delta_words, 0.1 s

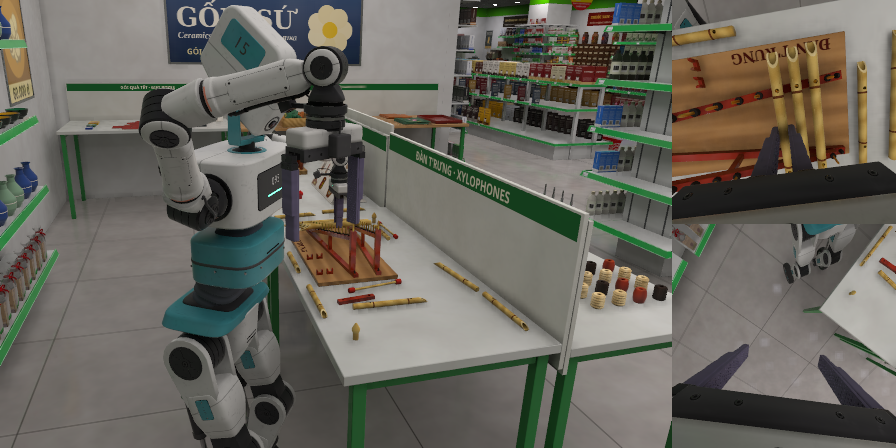R -14 292 878, 0 100 0, 73 0 69, 128. L 22 654 1977, 0 100 0, -27 0 96, 17. Base. Camera 739, 1 31 95, 100 -2 0

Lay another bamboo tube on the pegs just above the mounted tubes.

L right 0 tipaway 0 open 15 B500500500
